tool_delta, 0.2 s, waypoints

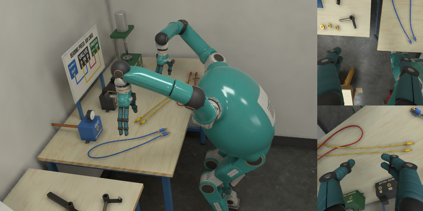R -58 960 1708, -2 100 2, -65 0 -76, 61, tips 0 -45 146, 12 33 147, -12 33 147. L -197 804 1089, 0 100 0, 26 0 97, 126, tips 0 75 145, 12 -74 147, -12 -74 147. Base. Camera 1989, -5 56 83, 100 10 0

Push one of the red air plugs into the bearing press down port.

R471476530500499515482t500510500i500492500m500492500 L500500500500500500500 B500500500
